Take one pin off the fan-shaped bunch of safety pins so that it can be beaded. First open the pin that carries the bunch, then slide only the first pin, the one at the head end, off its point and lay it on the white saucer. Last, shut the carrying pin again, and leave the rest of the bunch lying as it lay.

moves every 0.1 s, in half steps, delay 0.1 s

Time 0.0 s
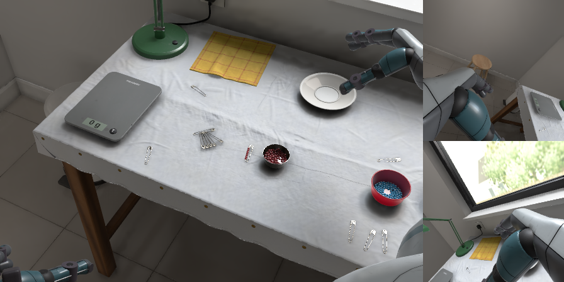C548 R568658444418551527526490596119t521486652i530630654m506630655e681698345 L434670340533555576594478475119t521513652i530370654m506370654e450721215

hold
Ri499500500m500498500
Ri497500500m500476498
Ri494500500m501446482
Ri493500499m502434454
Rm502452449
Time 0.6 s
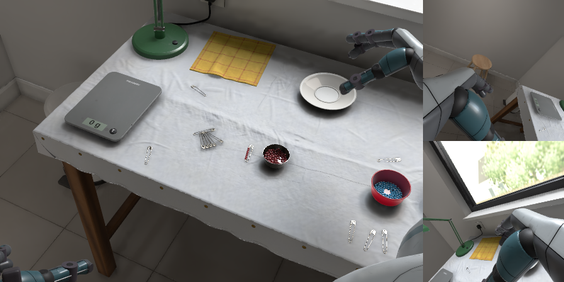C548 R568658444418551527526490596102t521486652i525629653m506588644e681698345 L434670340533555576594478475119t521513652i530370654m506370654e450721215

Rm502479463
Rm501495485
Rm500498492
Rm500500494
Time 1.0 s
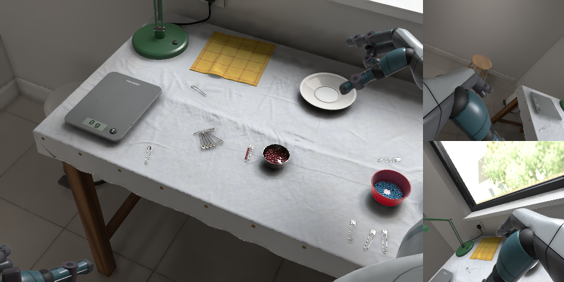C548 R568658444418551527526490596083t521486652i522625654m508554598e681698345 L434670340533555576594478475119t521513652i530370654m506370654e450721215

R499500502m500500496
R493502503501498498500
R484506507501494494500e496496519
R474512512503492488500e495494532
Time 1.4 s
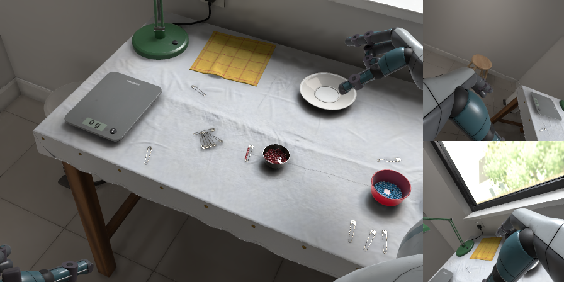C548 R567658445418551527525489596083t521486652i522625654m508554593e681698345 L434669340533555576594478475119t521513652i530370654m506370654e450721215

R464516518505490484500e490492545
R456520523507486481500e486488555
R448524525507482476500e483484564
R440526527509480473500e480480572
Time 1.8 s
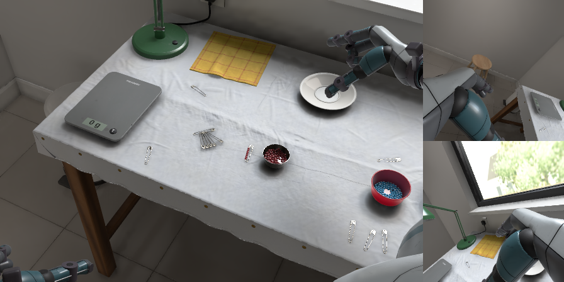C548 R559662448423560522514483598083t521486652i522625654m508554593e679696354 L434670340533555576594478475119t521513652i530370654m506370654e450721215

R434528528511480469500e476476579
R431530526513478466500e473472581
R428532527514476464500e470468582
R431534526514476464500e466464580
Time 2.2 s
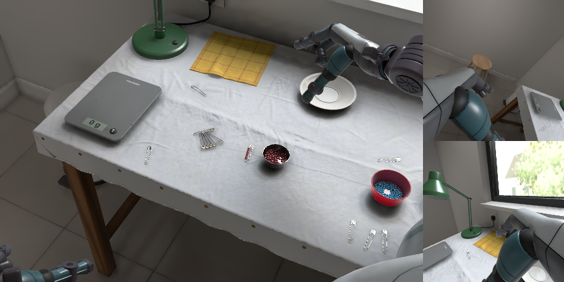C548 R546669454436575516493474596083t521486652i522625654m508554593e674691370 L434669340533555576594478475119t521513652i530370654m506370654e450721215

R432534525515476463500e465462579
R436532525517476464500e462462575
R440530523517476464500e463460571
R448528520516478465500e462460564
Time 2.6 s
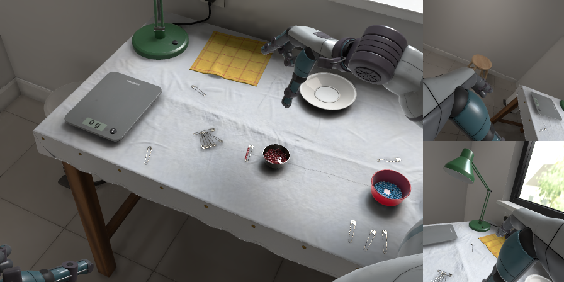C548 R532677459456588516469468589083t521486652i522625654m508554593e667683387 L433670340533555576594478475119t521513652i530370654m506370654e450721215

R455522517516480470500e466462554
R462520517514482473500e471466545
R468516514512484477500e473472537
R477512512510488480500e477476531
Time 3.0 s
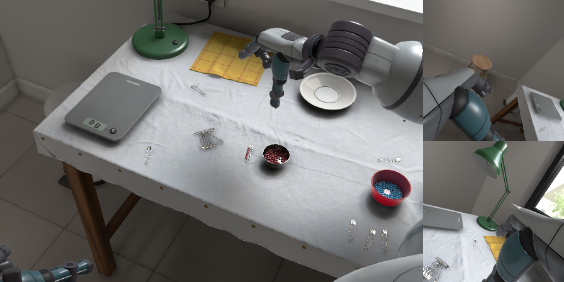C548 R524682463473594521449468580083t521486652i522625654m508554593e659675399 L434670340533555576594478475119t521513652i530370654m506370654e450721215

R483508509508492486500e485480521
R490506506505496491500e490488513
hold
hold
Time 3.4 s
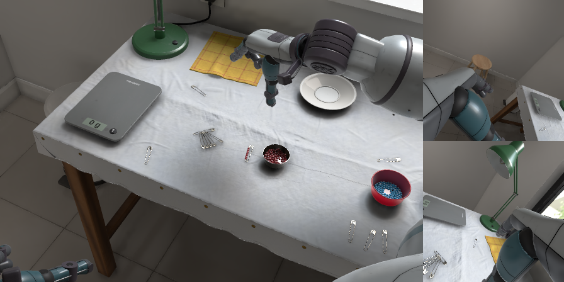C548 R521684465481595524442469575083t521486652i522625654m508554593e655670404 L433669340533555576594478475119t521513652i530370654m506370654e450721215

hold
hold
R487518502498498499500t500502501i499497501
R475534504496496495500t500505501i499494500
R467542504494494494500t500509501i500491500
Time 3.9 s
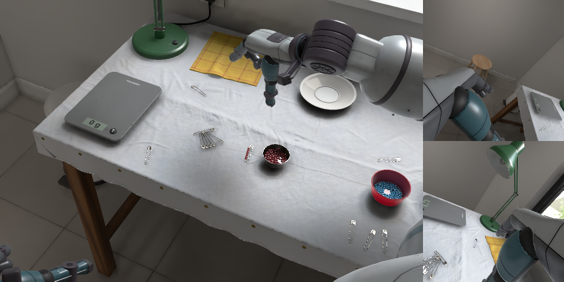C548 R520685465481595524441470575083t521486652i522625654m508554593e655670405 L434669340533555577594478475119t521513652i530370654m506370654e450721214

R469538505495494497500t500511501i500491499
R482524503t500511501
Rt500507499i500495499
R501500498500500500500t500504499i500493500
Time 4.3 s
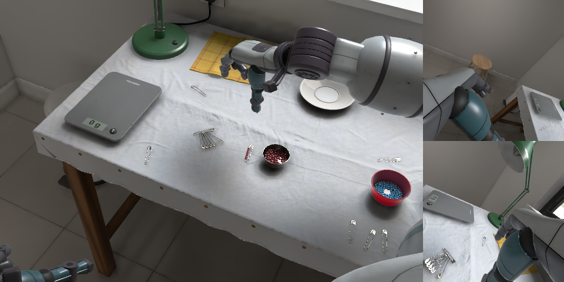C548 R514693466483597520438474574063t522499655i521612655m508554593e651666409 L433670340533555576594478475119t521513652i530370654m506370654e450721215

Rt500506499i500490496
Rt500509500i501489490
R500500500t500509498i502490485 Lt511494502i501495498m500498500
Rt501510492i503491485 Lt549464500i502486494m500486498
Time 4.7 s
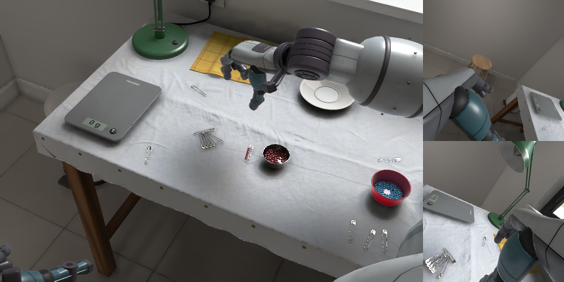C548 R514693465483597520438474574050t522507653i522600650m508554593e651666409 L433670340533555576594478475119t521513652i530370654m506370654e450721215

Rt502511485i502492491 Lt572427482i505467481m500467491
Rt502510482i502491496 Lt559399457i506458470m500454481
Rt501508487i501490499 Lt508395442i505469475m501462479
Rt500508494i501495500 Lt480428457i503486486m501479485
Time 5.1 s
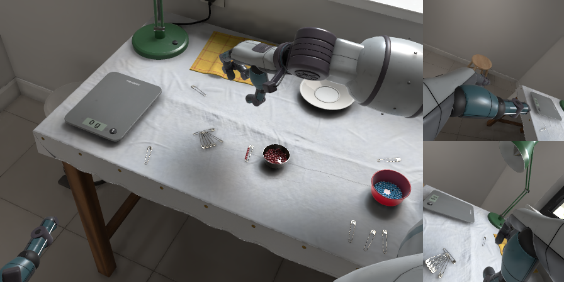C548 R514692465483597520438474574029t524521639i525588635m508554593e651666409 L434670340533555576594478475087t596446636i534341638m506336646e450721215

Rt500509498i501495500 Lt481468480i501495494m500489489
Rt500508500i500497500 Lt488492498i501499498m500498498
Rt500506500i500497500 Lt493505509i502509507m500540523
Rt500502500 Lt486514517i503521516m501608516
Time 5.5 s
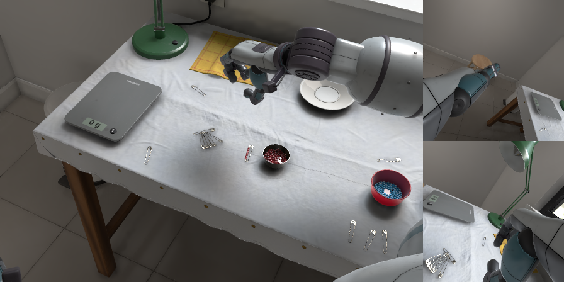C548 R514692465483597520438474574016t524532633i526581635m508554593e651666409 L434670340533555577594478475035t580377595i537330628m506313629e450721215

Rt500502500 Lt478521519i504523515m501629463
Rt500502500 Lt472520513i502518510m501587427
Rt500499500i500498500 Lt481512505i501507503
Rt500500499i500497499m500500497 Lt491507502i500502500
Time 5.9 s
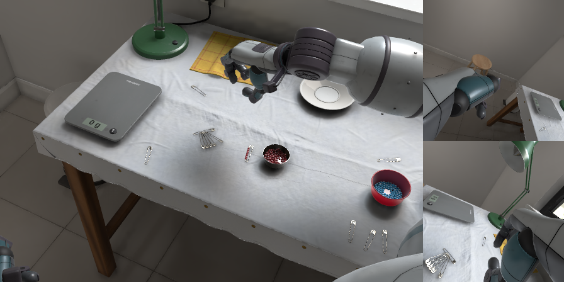C548 R514692465483597520438474574011t524535633i526580635m508554593e651666409 L434670340533555576594478475000t555396616i540359649m507449606e450721215

Rt500501499m500499496 Lt497501499i501500499m500500493
Rm500500496 Lt499502500i501500499
Rt500502501i500502501m500500502 L501500503i501498498
Rt500501501 L504502509499504502500t500502500i500497497
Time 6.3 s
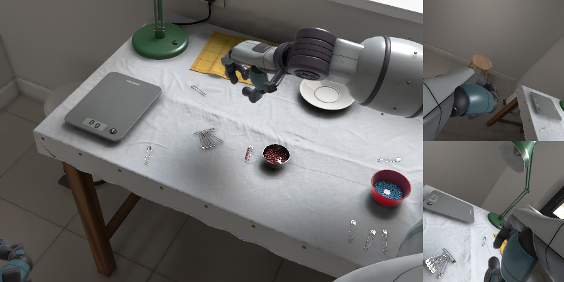C548 R514692465483597520438474574009t524536632i526577635m508554589e651666409 L434670340533555576594478475000t545402617i540367652m508450580e450721215

L510502522498512503500i500496497
L515504537497518505500t499501500i500497497
L523506551497526510500
L530508562496532511500e480480537
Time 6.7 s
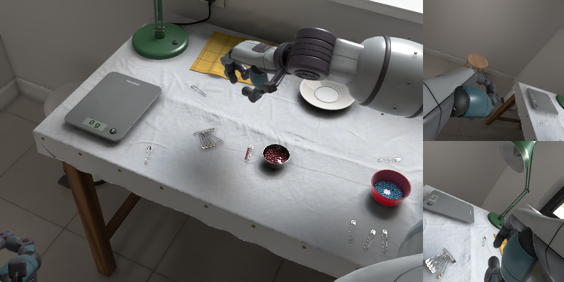C548 R514692465483597520438474574009t524537633i526579636m508554592e651666409 L436670344537557573593480468000t545404617i540365650m508450580e449720218

L536510573496538514500e477476542
L543512581498542515500e476470548
L547512589499546518500e476466556
L553514594499550521500e475460562
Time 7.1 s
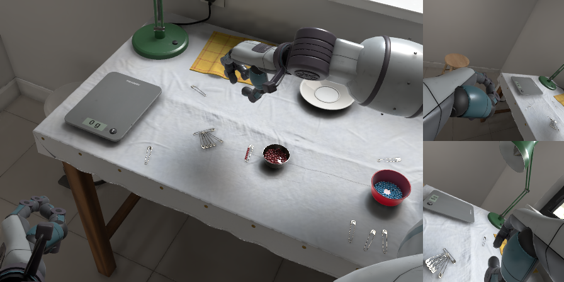C548 R514692465483597520438474574009t524537633i526579636m508554592e651666409 L444673359549564559583488445000t544405617i540364649m508450580e444715227

L557516597501552522500e475454566
L559520596503552523500e476450567
L558522595505552524500e477444570
L555524595505552526500e479440571
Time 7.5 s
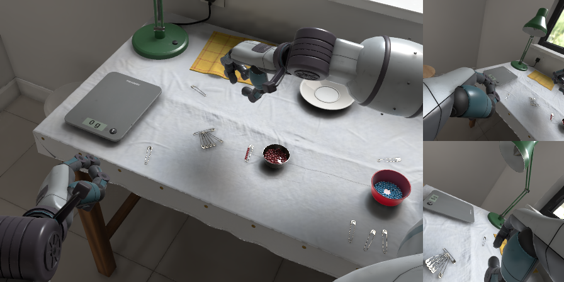C548 R514692465483597520438474574009t524537633i526579636m508554592e651666409 L456676378557573538557498418000t544405617i540364649m508450580e438705241

L550526592508550526500e481436570
L543530588510546527500e483432567
L533532585511542528500e487430565
R500500500 L524532582511538528500e490428564
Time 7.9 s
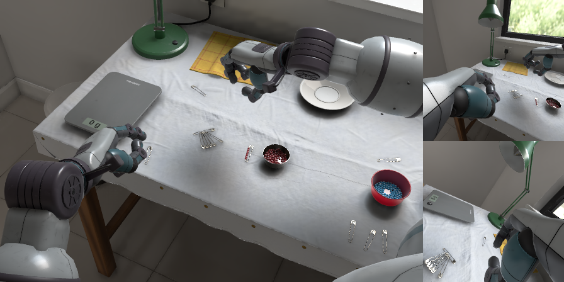C548 R514692465483597520438474574009t524537633i526579636m508554592e651666409 L466683397552583521523510403000t544405617i540364649m508450580e434690256

L513532575511534528500e493428559
L502532571513530529500e497430556
L491528567513526529500e500432551
L483524560513522529500e501434545
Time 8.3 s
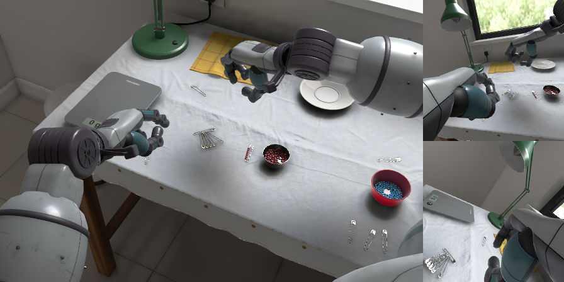C548 R514693466483597520438474574009t524537633i526579636m508554592e651666409 L469690413539591515494519402000t544405617i540364649m508450580e433675269

L476520553512518526500e503436539
L471516548511516525500e505442535
L468512542511512525500e505450531
L470508535510510522500e505458526
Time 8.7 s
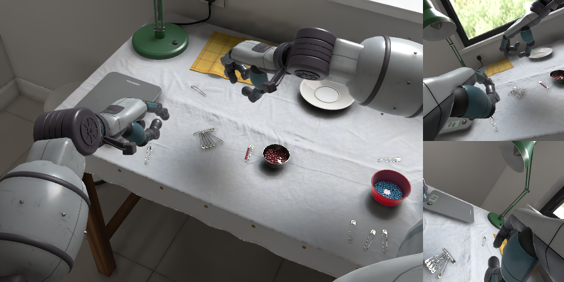C548 R514692465483597520438474574009t524537633i526579636m508554592e651666409 L464695425523596517475523406000t544405617i540364649m508450580e433662279

L469502528508508518500e505462519
L476502521505506515500e505474515
L483502513504502509500e502480508
L490500508504500505500e500488504
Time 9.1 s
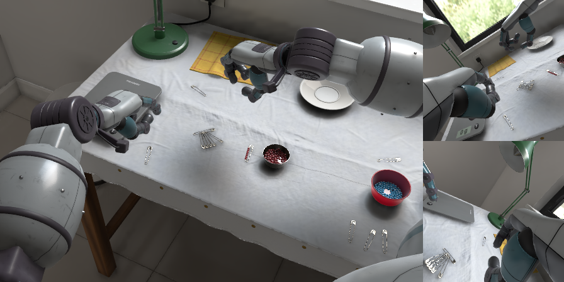C548 R514692465483597520438474574009t524537633i526579636m508554592e651666409 L458696431511597521466524409000t544405617i540364649m508450580e435654284

hold
hold
R497504501498500499500 L502504501
R488524500495496497500 L513524510
